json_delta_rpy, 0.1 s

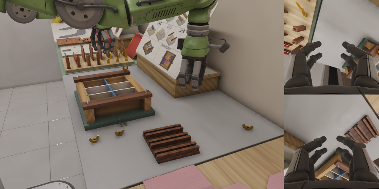R 630 -232 128, 0 0 -100, -75 -66 0, 25, tips 18 -21 146, 18 21 147, -18 21 147, -18 -21 146. L 468 254 136, 0 0 -100, 37 -93 0, 54, tips 19 35 146, 18 -35 146, -18 -35 147, -18 35 146. Base. Camera 256 -749 407, 33 83 -45, 93 -38 -1

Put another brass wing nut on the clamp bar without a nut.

{"right": {"position": {"x": -1.1, "y": 1.5, "z": 1.1}, "rotation": {"roll": -0.1, "pitch": -0.1, "yaw": 0.0}}, "left": {"position": {"x": -1.0, "y": 1.5, "z": 0.1}}, "base": {"forward": 6.2, "left": -6.0, "turn_left": 0.0}}
